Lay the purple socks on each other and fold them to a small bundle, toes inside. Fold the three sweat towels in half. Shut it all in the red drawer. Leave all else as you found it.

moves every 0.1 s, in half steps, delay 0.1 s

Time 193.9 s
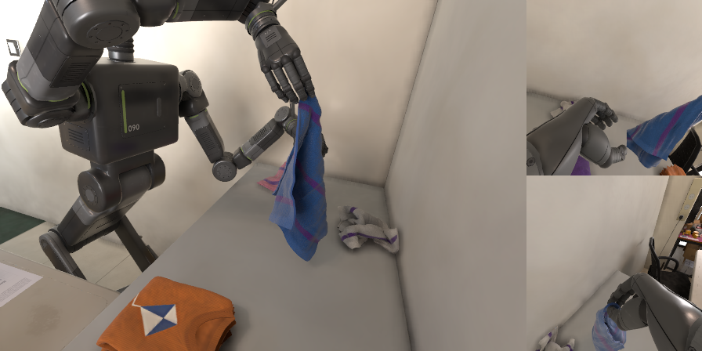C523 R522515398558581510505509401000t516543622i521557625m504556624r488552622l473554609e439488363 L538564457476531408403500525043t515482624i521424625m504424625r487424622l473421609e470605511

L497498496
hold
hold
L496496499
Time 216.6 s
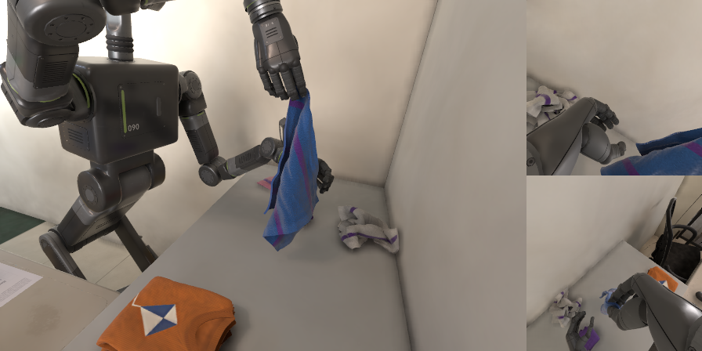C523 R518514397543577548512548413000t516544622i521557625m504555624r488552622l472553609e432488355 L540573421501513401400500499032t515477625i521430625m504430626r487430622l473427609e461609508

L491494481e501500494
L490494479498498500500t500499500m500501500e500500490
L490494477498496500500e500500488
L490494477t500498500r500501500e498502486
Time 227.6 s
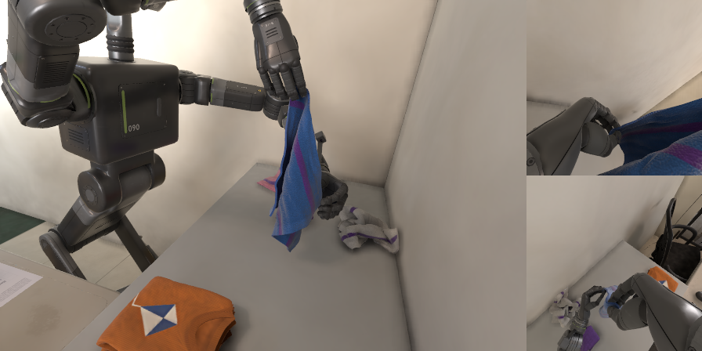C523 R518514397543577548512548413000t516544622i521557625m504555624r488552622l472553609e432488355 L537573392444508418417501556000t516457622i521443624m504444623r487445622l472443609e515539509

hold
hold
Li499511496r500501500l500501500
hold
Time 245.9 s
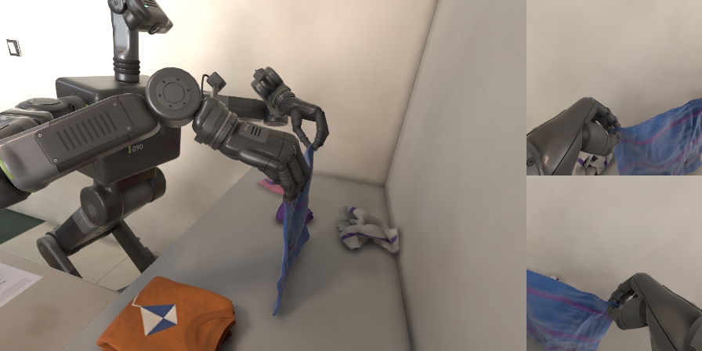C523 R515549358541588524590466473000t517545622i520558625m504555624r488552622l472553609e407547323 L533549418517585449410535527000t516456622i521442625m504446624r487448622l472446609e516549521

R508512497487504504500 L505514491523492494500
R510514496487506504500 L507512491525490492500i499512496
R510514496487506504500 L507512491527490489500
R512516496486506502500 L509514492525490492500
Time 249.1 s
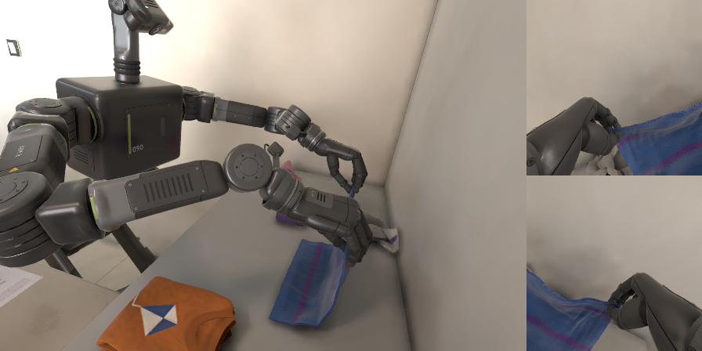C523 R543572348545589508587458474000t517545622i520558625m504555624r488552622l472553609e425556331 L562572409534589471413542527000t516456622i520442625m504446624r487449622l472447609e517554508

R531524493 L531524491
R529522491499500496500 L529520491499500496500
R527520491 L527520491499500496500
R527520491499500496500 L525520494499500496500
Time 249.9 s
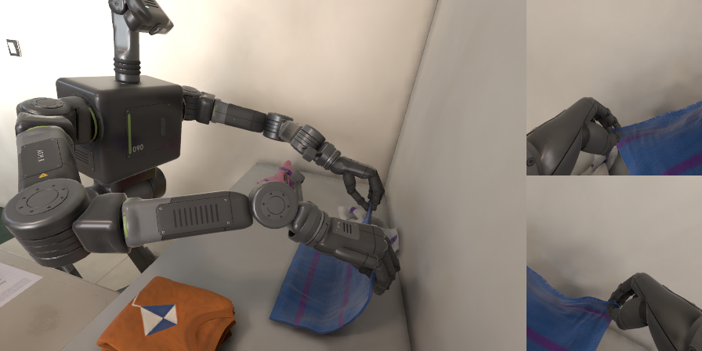C523 R555582345549587507585455475000t517545622i520558625m504555624r488552622l472553609e433560336 L573582405538588470415546526000t516456622i520442625m504446624r487449622l472447609e517560504

R521518494499502496500 L523518494499500496500e500504486
R519518495 L521518492
R519518495 L521518494
R519518495500500498500 L519518495500500498500
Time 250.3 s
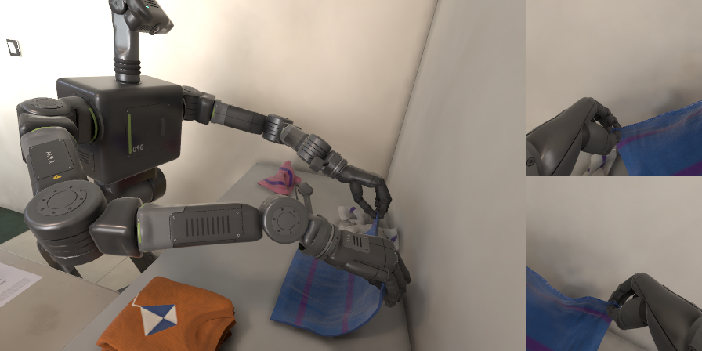C523 R560586343550586507584453474000t517545622i520558625m504555624r488552622l472553609e437561339 L578586403539587470416547526000t516456622i520442625m504446624r487449622l472447609e517561501

R519518495 L517516495
R517516495497500496500 L515516495500500498500
R515514495 L515516495497500496500
R513514496 L516516497
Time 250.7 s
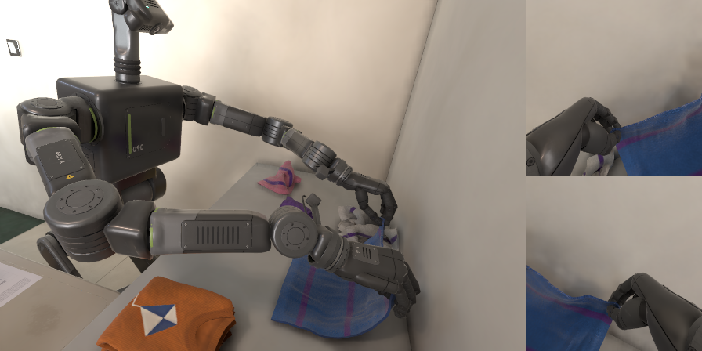C523 R564590342551586506584452475000t517545622i520558625m504555624r488552622l472553609e440562343 L582590402540586469416548526000t516456622i520442625m504446624r487449622l472447609e516563499

R513514496500500498500 L516514497
R514512498 L513512496500500498500
R512512498500500498500 L513512496
R512512498 L512512496
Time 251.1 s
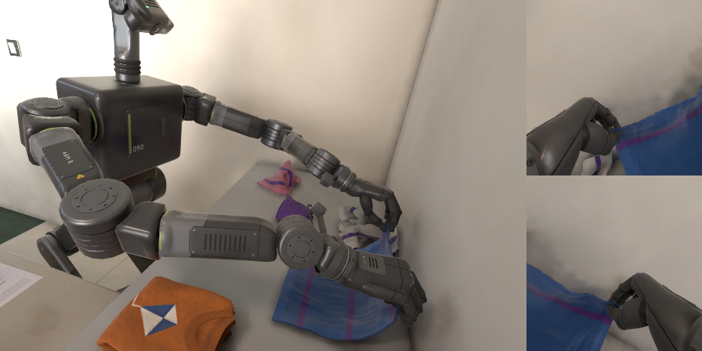C523 R567593341552585506583451475000t517545622i520558625m504555624r488552622l472553609e443563346 L586593401541586469417549526000t516456622i520442625m504446624r487449622l472447609e516565497

R510512498500500498500 L510510498500500498500
R508510499 L508510499
R506508499 L508508499
R504504499
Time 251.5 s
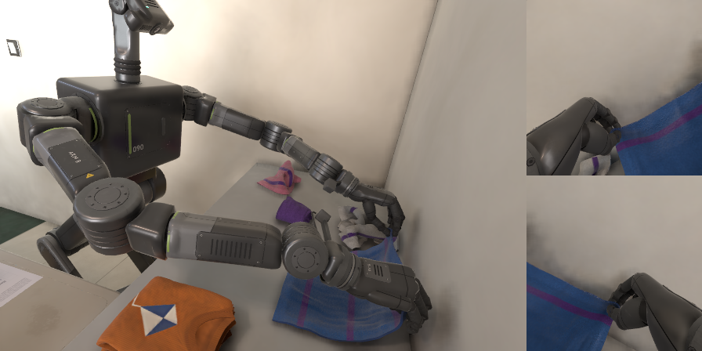C523 R570596340553585506583450475000t517545622i520558625m504555624r488552622l472553609e446563349 L588596401542585469417550526000t516456622i520442625m504446624r487449622l472447609e515566495

R500498500
L498496500
hold
hold
hold
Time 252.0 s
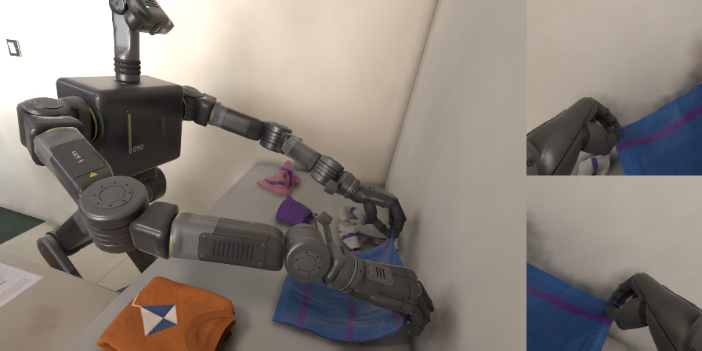C523 R570596340553585506583450475000t517545622i520558625m504555624r488552622l472553609e446563349 L588596400542585469417550526000t516456622i520442625m504446624r487449622l472447609e515566495

R489498506 L490498504
R479498510498502498500 L483498507500498498500
R474498513 L475498510
R472496513 L473496511e501500516
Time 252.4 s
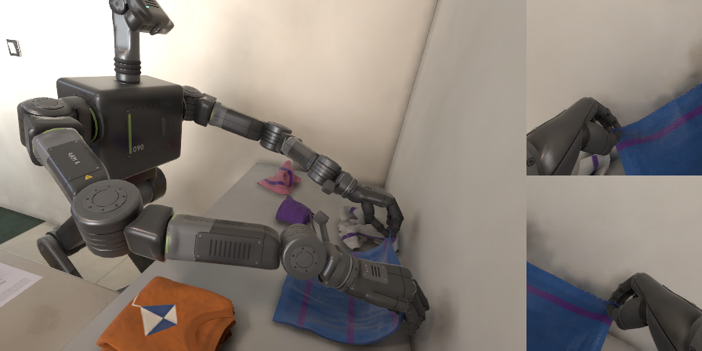C523 R567596341553585504582449475000t517545622i520558625m504555624r488552622l472553609e443565346 L586596401543585469418551525000t516456622i520442625m504446624r487449622l472447609e515567497

R470498513498502500500 L473498511e501498518
R468498514 L474498513502500498500
R466498514496502499500 L470500513
R466498514 L467498512
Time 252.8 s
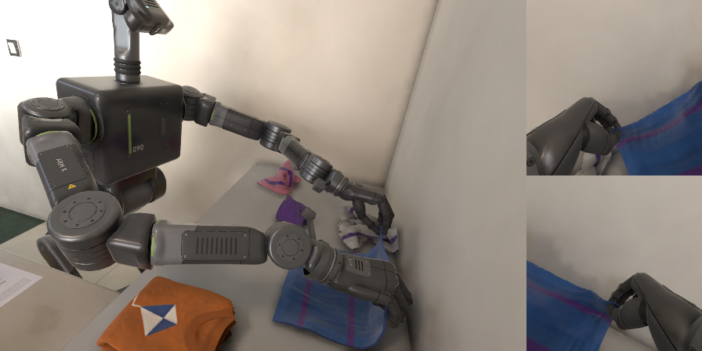C523 R562596344553584503582449474000t517545622i520558625m504555624r488552622l472553609e437568342 L580596404544585470418551525000t516456622i520442625m504446624r487449622l472447609e515567501

R466498514498502498500 L467498512500500498500
R464498514498502498500m500496498 L465498512
R464498516496502499500 L466500514502500498500
R464498514496502501500 L466500514502500498500
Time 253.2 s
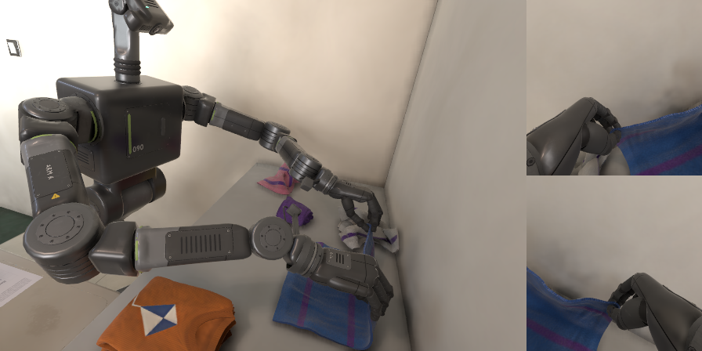C523 R555596346554584500581447474000t517545622i520558625m504555624r488552622l472553609e431572339 L574596406545584470419552525000t516456622i520442625m504446624r487449622l472447609e515569505

R464500514496502501500 L465500512e498502514
R464500514498502498500 L465500512500500498500e498502514
R464502514498502498500 L466502514500498498500e498504514
R466502514 L465504512500500498500
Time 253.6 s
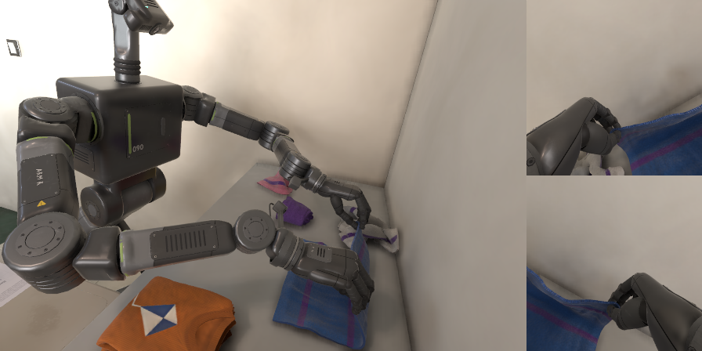C523 R548596349555584497580446474000t517545622i520558625m504555624r488552622l472553609e425576337 L567596408546584470419553525000t516456622i520442625m504446624r487449622l472447609e514570508

R465506512500500498500 L465506512499500496500
R467508512499500496500 L465508512
R468512514499500496500e472554515 L465510512
R470510515499498496500e476600551 L469512509500500498500
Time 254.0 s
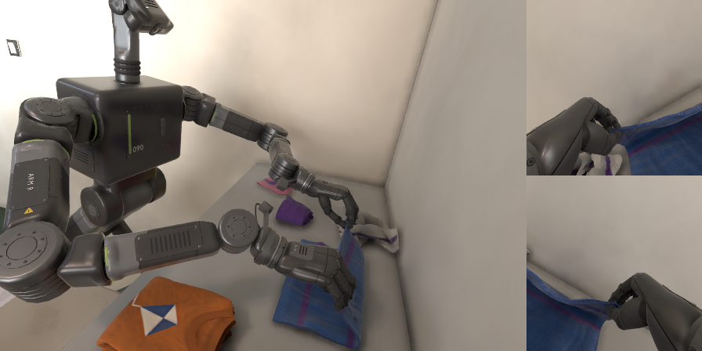C523 R542598351556582497579445474000t517545622i520558625m504555624r488552622l472553609e420581336 L561598411548583470420555525000t516456622i520442625m504446624r487449622l472447609e513572511

R470512515e480636588 L469514509499500496500
R471514509498500498500e490640621 L471514511
R473512509497502496500e502624642 L471516511500500498500
R472516503e505594641 L473514511500500498500
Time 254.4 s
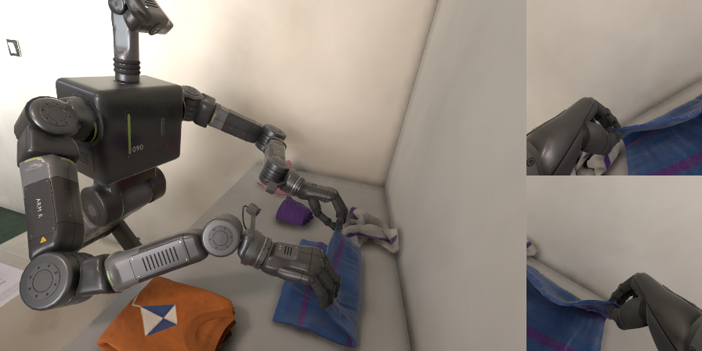C523 R536601354558581497578443475000t517545622i520558625m504555624r488552622l472553609e417607357 L555601412549582470421557525000t516456622i520442625m504446624r487449622l472447609e512575513

R472520501e500562608 L475514508500500498500
R474520500e490536562 L477512506500500498500
R478516504e485520529 L478514504
R481514505500500498500 L480514503500500498500
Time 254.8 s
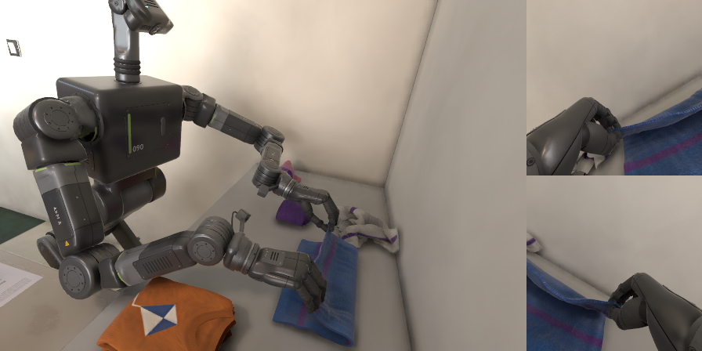C523 R531605354559581496578442475000t517545622i520558625m504555624r488552622l472553609e416616373 L551604414550581469422558525000t516456622i520442625m504446624r487449622l472447609e511577514

R481514505 L483514505
R482516503 L483514505
R484520501 L484514503
R486520502 L486514500500500498500
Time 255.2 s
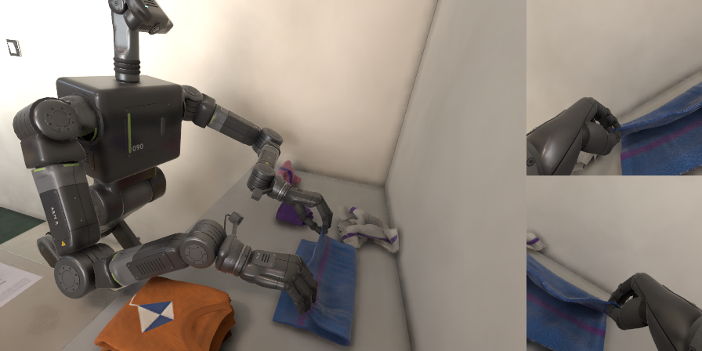C523 R528608355559580496577442475000t517545622i520558625m504555624r488552622l473553609e412618373 L548608415551580469423558524000t516456622i520442625m504446624r487449622l472447609e509579515

R488516502500500500500 L488514500
R488516502 L490512502
R500496498 L500498500
hold
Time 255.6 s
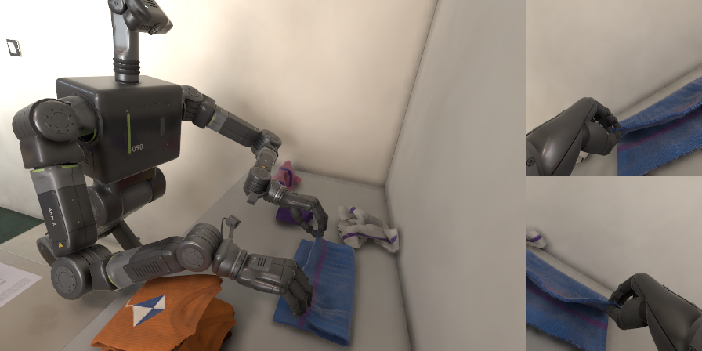C523 R527609355559581496578442475000t517545622i520558625m504555624r488552622l473553609e410618374 L546610415551580469423559524000t516456622i520442625m504446624r487449622l472447609e509581515

R498496500
R498498500
hold
hold
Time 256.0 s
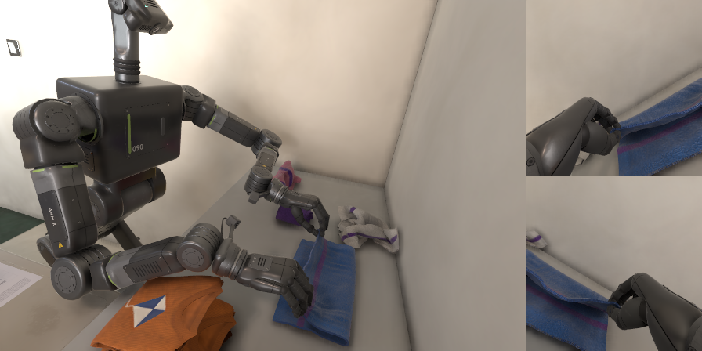C523 R527609355559580496577442475000t517545622i520558625m504555624r488552622l473553609e410618374 L547609415551580469423559524000t516456622i520442625m504446624r487449622l472447609e509581515

hold
R498498500502498502500
R498496500505496503500e500490476
R500496498507496505500
R499496496507496507500e502482461
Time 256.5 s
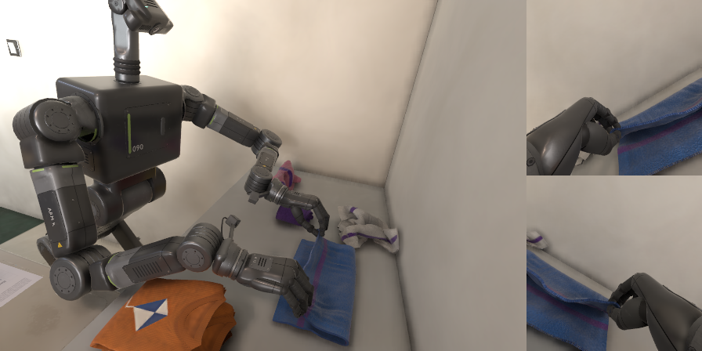C523 R527609355558581498579443476000t517545622i520558625m504555624r488552622l473553609e410617370 L547609415551580469423559524000t516456622i520442625m504446624r487449622l472447609e509581515

R498496498510494509500
R498494498510492509500e501476457
R500494498510492509500e503476459
R500496498510492509500e505474459 L498498500
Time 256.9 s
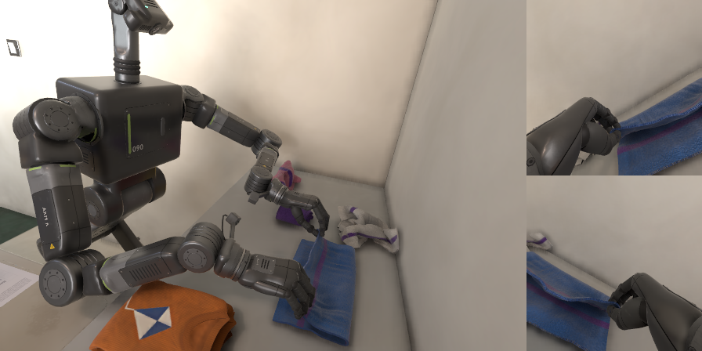C523 R527608355553584506583449476000t517545622i520558625m504555624r488552622l473553609e411613362 L547609415551580469423559524000t516456622i520442625m504446624r487449622l472447609e509580515

R500496498512492510500e506474463
R500496498512492510500e508472462
R500494498514492512500
R500496500514490512500e508470466
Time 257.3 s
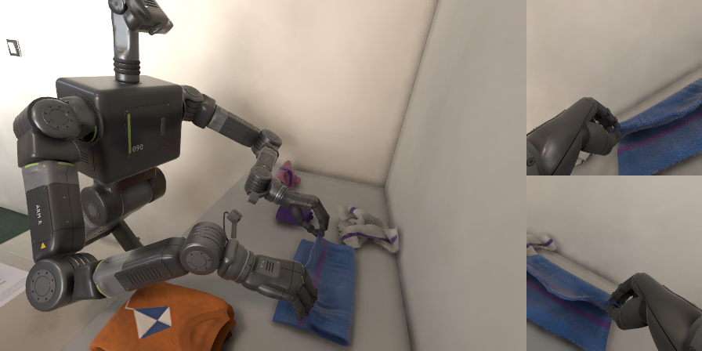C523 R527608355547587515587457477000t517545622i520558625m504555624r488552622l473553609e412608355 L547609415551580469423559524000t516456622i520442625m504446624r487449622l472447609e509581515

R502494498512490510500
R500496498512490510500e509468468
R500496498514492512500
R500496498512492512500e511468472
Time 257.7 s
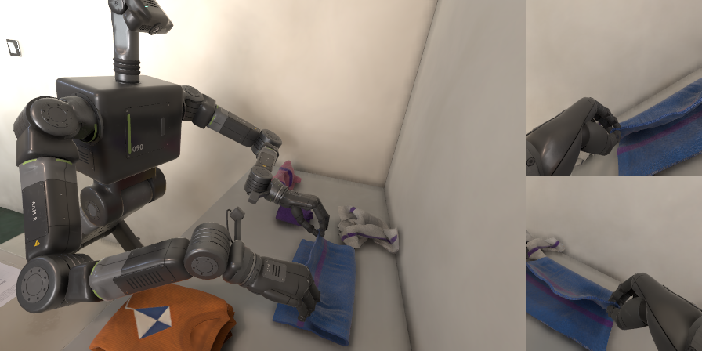C523 R527608355538589526592466479000t517545622i520558625m504555624r488552622l472553609e414602349 L547609415551580469423559524000t516456622i520442625m504446624r487449622l472447609e509581515

R502496498512492512500
R500496498512490510500e512470478
R500496500512490510500
R500496498512492510500e511474484
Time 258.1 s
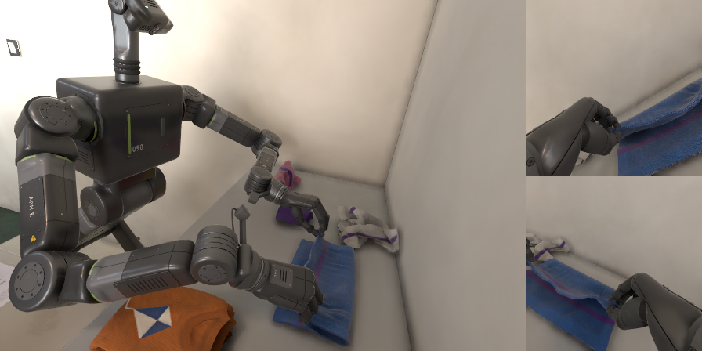C523 R527608355529589536595476482000t517545622i520558625m504555624r488552622l473553609e417596345 L547609415551580469423559524000t516456622i520442625m504446624r487449622l472447609e509581515

R500496500510494509500
R500496500510494509500
R500496500509494507500
R500496500507494507500e513480492
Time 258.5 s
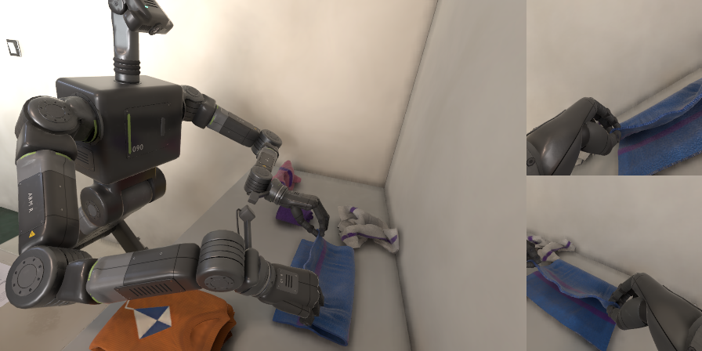C523 R527608355522587544597483485000t517545622i520558625m504555624r488552622l473553609e419593344 L547609415551580469423559524000t516456622i520442625m504446624r487449622l472447609e509581515

R500496500507494507500e507472483
R500496500505496505500e504466477
R498498500505498503500
hold
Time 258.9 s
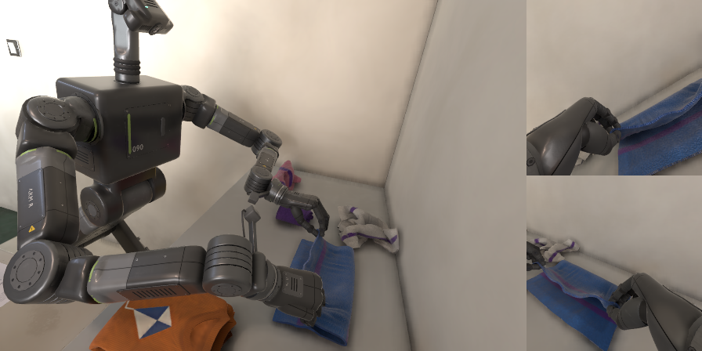C523 R528607355517586548599488488000t517545622i520558625m504555624r488552622l473553609e420588341 L547609415551580469423559524000t516456622i520442625m504446624r487449622l472447609e509580515

R498498500
hold
hold
hold
R494500503 L496498503
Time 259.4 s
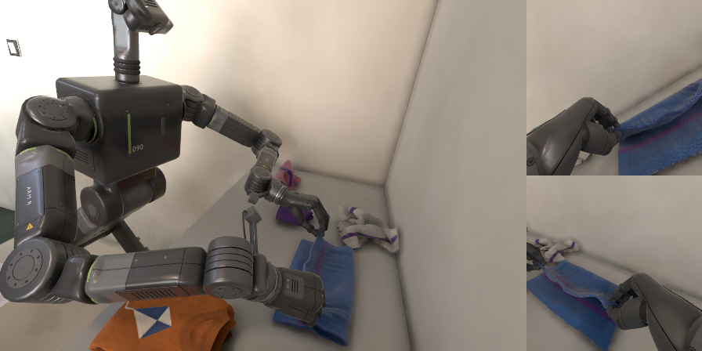C523 R528607355516586549599488488000t517545622i520558625m504555624r488552622l473553609e420588341 L547609415551580469423559524000t516456622i520442625m504446624r487449622l472447609e509581515

R490500504 L493500507500500502500
R488502504 L489502510
R487504504 L488504510500500502500
R487506506 L488506510501500504500
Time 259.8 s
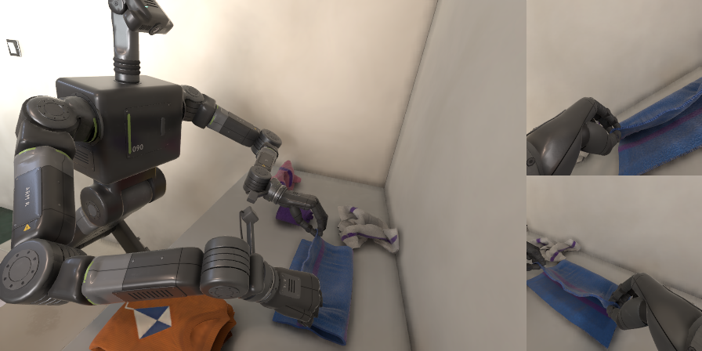C523 R526608355516586549599488488000t517545622i520558625m504555624r488552622l473553609e418588340 L545610416550581469422558524000t516456622i520442625m504446624r487449622l472447609e508581516

R487508506 L488506512
R487508506 L489508510503500504500
R487510504 L489510510
R488510504 L489510508501502504500
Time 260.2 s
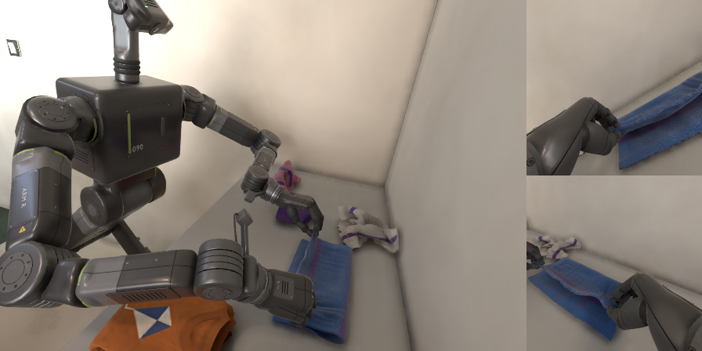C523 R523610356516586549599488488000t517545622i520558625m504555624r488552622l473553609e416590340 L543612418548582470421556525000t516456622i520442625m504446624r487449622l472447609e508581518

R488512504500498500500 L491510508
R490512504e491496493 L493512505500500502500
R492512503500496500500e491486485 L493514505
R497508505498494498500e491464473 L495512505
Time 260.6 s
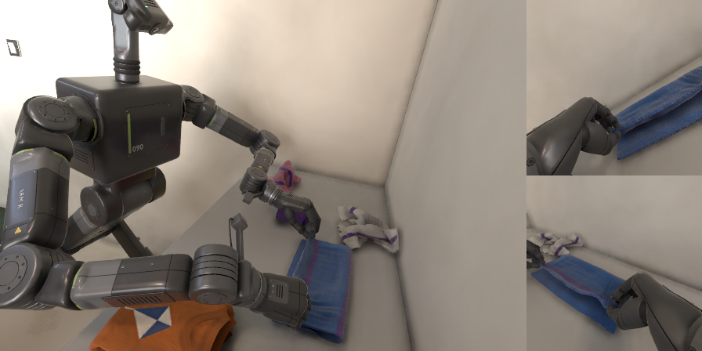C523 R522613357516586549599488489000t517545622i520558625m504555624r488552622l473553609e414589338 L542615419547583470420554526000t516456622i520442625m504446624r487449622l472447609e507583519

R496510503e490446463 L495512505
R496506501e492442465 L496510503
R494506499e494454475 L496508503
R496502501e498474486 L496504503
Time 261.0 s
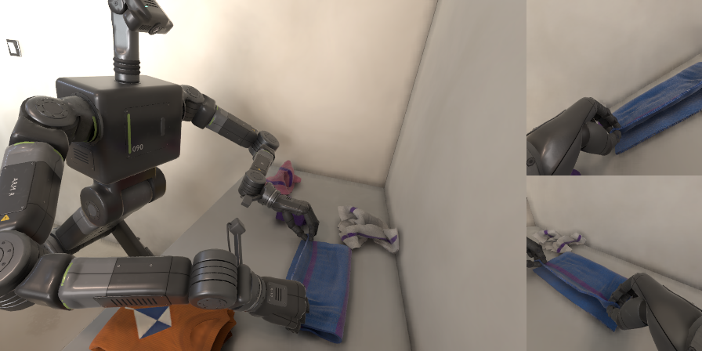C523 R521615357515586548599487491000t517545622i520558625m504555624r488552622l473553609e412579332 L541617420547583470420554526000t516456622i520442625m504446624r487449622l472447609e506583519

hold
hold
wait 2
R496498501 L496498501
R494500503
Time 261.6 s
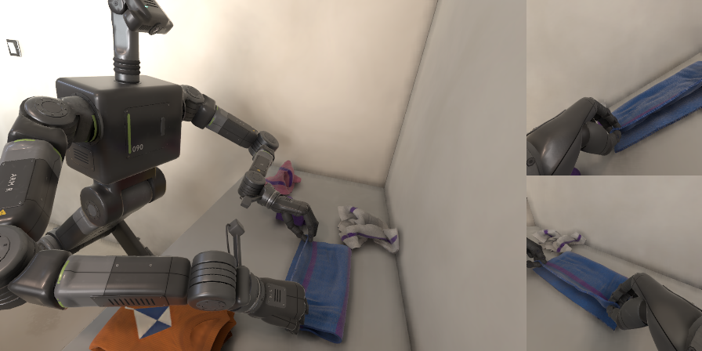C523 R521616357515586548599487491000t517545622i520558625m504555624r488552622l473553609e412578331 L541618420547583470420554526000t516456622i520442625m504446624r487449622l472447609e506584519

R494500503 L494498501
R494500503 L494498503
R494498501
R494498501 L496500503
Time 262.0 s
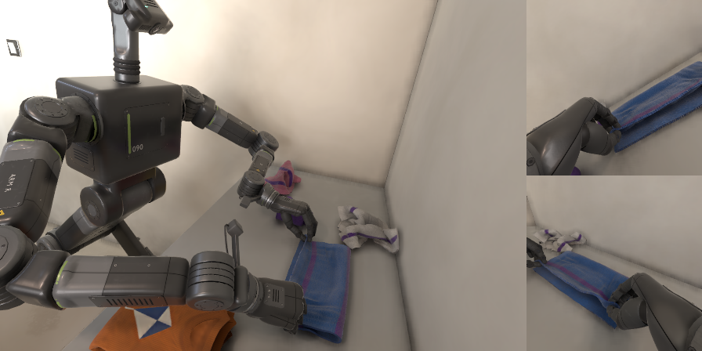C523 R520616357515586548599487491000t517545622i520558625m504555624r488552622l473553609e411578331 L540618420547583470420554526000t516456622i520442625m504446624r487449622l472447609e506584520

R494498503 L496498503
R494498503t500510496i500489497m500498500r500501500l500502500 L494498503t501490496i500511496m500502499r500499500l500499500
R494498503t499499500i500496499m500502501r500505500l500505500 L494496503t500501500i500504499m500498500r500495500l500495500
R494498503t498491502i501500500m500504501r500507500l500506500 Lt499508502i501500500m500496501r500492500l500494500
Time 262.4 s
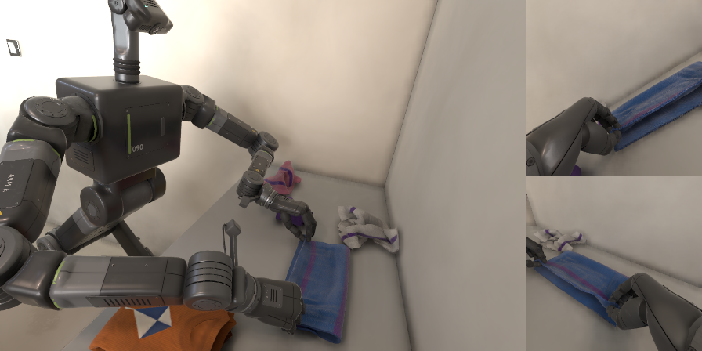C523 R519616357515586548599487491000t517544622i521558626m504554624r488552622l473554609e410578331 L539618420547583470420554526000t516456622i521442625m504446624r487449622l472447609e506584520

R494498503t498490502m500505501l500506500 L496496503t499510502i500499500m500495501r500492500l500493500
Rt498489502i500503500m500506501r500505500l500506500 L494496503t499511502i500497500m500495501r500494500l500494500
R494496501t499494501i500503500m500503501l500504500 L494496503t500506501i500497500
Rt500496500i500504500m500503500r500504500l500504500 L494496503t500504500i500497500m500497500r500497500l500496500
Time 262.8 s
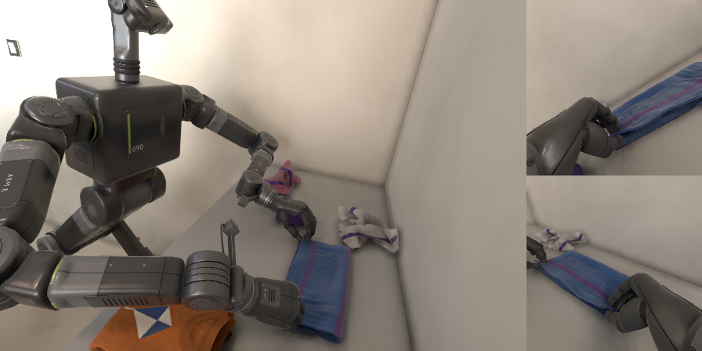C523 R519616357515586548599487492011t515534624i521559626m504560625r488559622l472562609e409578330 L539618420547583470420554526011t515467624i521440625m504440625r487440622l473439609e506584520

R494496503t500499500i500502500 Lt500501500i500498500m500498500l500497500e504494499
R494498503t500497500i500503500m500503500r500504500l500504500 L494496503t500502500i500496500m500496500r500496500l500496500
R494498503t500498500m500502500r500502500l500502500 L494494503i500497500m500497500
R492496503t500496500i500504500m500504500r500504500l500504500 L492494503t500504500i500496500m500496500r500496500l500496500
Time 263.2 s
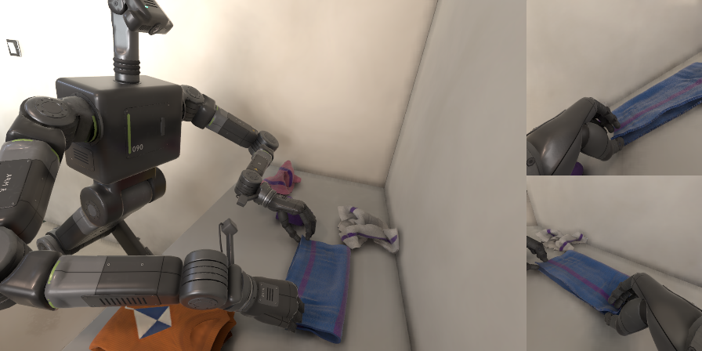C523 R518616358515586548599487491017t515531625i521563626m504563625r488564622l472566609e408578330 L538617421547583470420554526017t515469624i521437625m504437625r487436622l473434609e506584520

R492496503t500498500i500502500m500502500r500502500l500501500 L493494505t500502500i500498500m500498500r500498500l500498500
R490496504t500497500i500503500m500503500r500503500l500503500 L491496506t500503500i500497500m500497500r500497500l500497500
R489496506 L487494506t500502500
R487494506t500498500i500502500m500502500r500502500l500503500 L485494507i500498500l500498500
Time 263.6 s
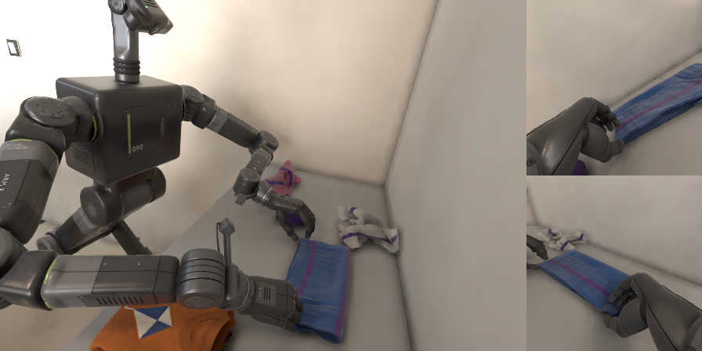C523 R516616358515586548599487491024t515528625i521566626m504566625r488567622l472568609e407578330 L536617421547583470420554526024t515472624i521434625m504433625r487433622l473431609e506584521

R485492507t500498500i500502500m500502500 L483494507t500502500i500498500m500498500r500498500l500498500
R483490507r500502500 L481494507i500499500m500499500r500499500
R483490507t500498500i500502500m500502500l500501500 L479492508t500502500i500499500m500498500r500498500
R483488507l500501500 L481492509i500499500m500499500r500499500l500499500
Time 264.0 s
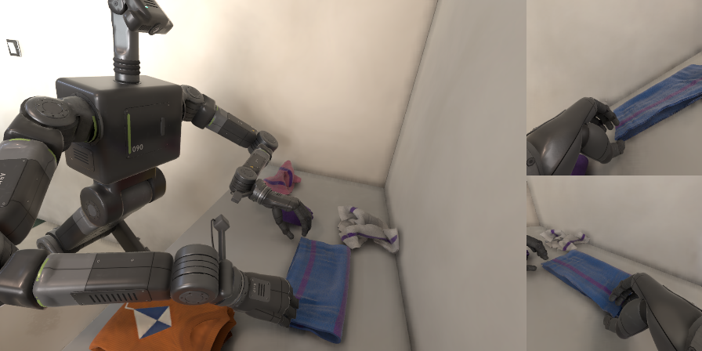C523 R513615359515586548599487491028t515526624i521568626m504568625r487569622l472571609e404577329 L533616423547583470420554526028t515474624i521432625m504431625r487431622l473429609e505584522

R485488507t500498500i500502500m500502500r500502500l500502500 L483492507t500502500i500498500m500498500r500498500l500498500
R487486508 L485488507501500504500
R489484510t500498500i500502500m500502500r500502500l500502500 L485484507501500506500t500503500i500498500m500498500r500498500l500498500
R489478510l500502500 L487480506503500508500
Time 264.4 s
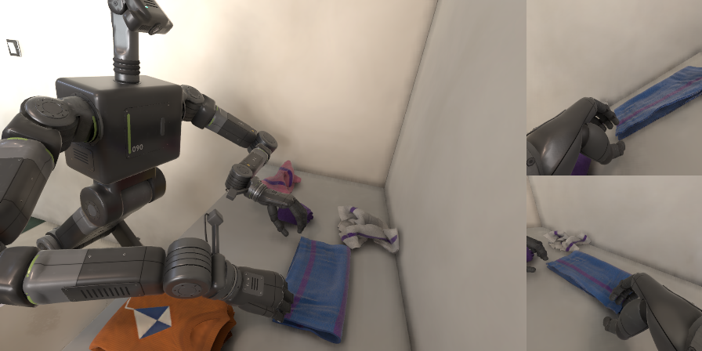C523 R511613360515586548599487491032t515524624i521570626m504570625r487571622l472572609e402576328 L530614424546584470419553526031t514476624i521430625m504430625r487429622l473427609e505584522

R489474510t500498500i500502500m500502500r500502500l500502500 L487478506503500508500i500498500m500498500r500498500l500498500e510484498
R491472510 L489474506503500508500e510482498
R492470512t501498500i500502500m500502500r500502500l500502500 L491472506501500506500t501502500i500498500l500498500e508482499
R494468513 L491470506501500506500m500499500r500499500
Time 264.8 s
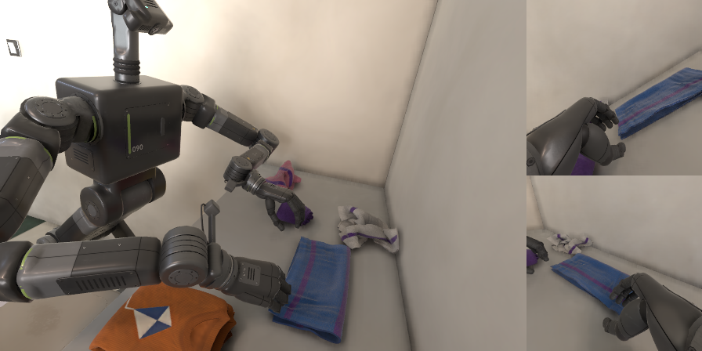C523 R509608362515586548599487491035t514522624i521572626m504572625r487573622l472574609e401574327 L527610425541587472417548527035t514478624i521428625m504428625r487427622l473425609e507581522

R494470511t500498500l500502500 L491472506501500506500m500499500r500499500
R494470511 L490472504503500506500t500501500i500499500l500499500
R494470511t500498500i500501500m500501500r500501500 L490472504503500506500t500501500i500499500m500499500r500499500l500499500
R496472511 L492472503t500501500
